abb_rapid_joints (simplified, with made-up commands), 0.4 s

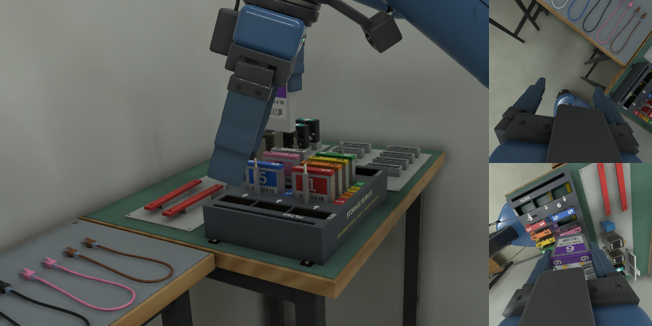R joints -20 38 77 -1 -113 -59, 607 -23 237, 2 0 -100, 98 -19 2, 70. L joints 24 0 131 0 -111 0, 423 369 237, 31 14 -94, 41 -91 0, 94. Torso joints 830. Base. Camera 181 714 352, 54 -79 -29, -83 -55 -7
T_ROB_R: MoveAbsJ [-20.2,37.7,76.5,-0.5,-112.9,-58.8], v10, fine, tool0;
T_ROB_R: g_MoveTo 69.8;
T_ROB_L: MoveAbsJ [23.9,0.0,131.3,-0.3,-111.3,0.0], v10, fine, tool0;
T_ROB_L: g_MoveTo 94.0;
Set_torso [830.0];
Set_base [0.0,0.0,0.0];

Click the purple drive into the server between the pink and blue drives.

T_ROB_R: MoveAbsJ [-22.3,38.0,63.4,-0.2,-101.5,-67.4], v200, fine, tool0;
T_ROB_R: g_MoveTo 59.8;
T_ROB_L: MoveAbsJ [23.9,-0.1,131.5,-0.2,-111.4,0.0], v10, fine, tool0;
